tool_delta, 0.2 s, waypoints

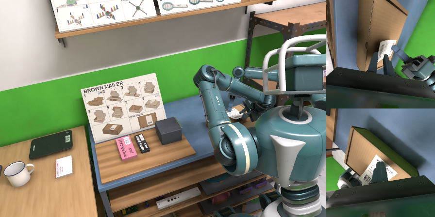R 302 766 1121, -24 91 -33, 28 39 87, 0. L 349 741 1030, -27 74 62, -30 -68 67, 16. Base. Camera 1630, -5 54 84, 100 8 0

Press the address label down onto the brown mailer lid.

R499504510500500500500 L500494486509500500500 B500500500
